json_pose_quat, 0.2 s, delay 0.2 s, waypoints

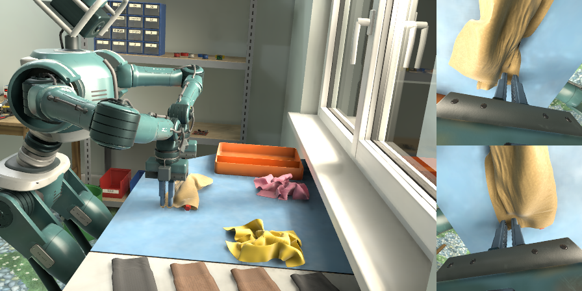R 343 -138 755, 1 1 -100, 100 -2 1, 11. L 343 59 755, 1 -1 -100, -100 -9 -1, 10. Base. Camera 541 -1229 1242, -6 96 -28, 100 7 6
{"right": {"position": [0.343, -0.138, 0.755], "rotation": [0.001, 0.714, 0.700, 0.007], "gripper": 0.011}, "left": {"position": [0.343, 0.059, 0.755], "rotation": [0.002, -0.737, 0.676, -0.006], "gripper": 0.010}, "base": [0.000, 0.000, 0.000]}

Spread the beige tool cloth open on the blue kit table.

{"right": {"position": [0.343, -0.138, 0.754], "rotation": [0.000, 0.709, 0.705, 0.007], "gripper": 0.008}, "left": {"position": [0.342, 0.059, 0.753], "rotation": [0.003, -0.737, 0.676, -0.003], "gripper": 0.008}, "base": [0.001, 0.000, 0.000]}
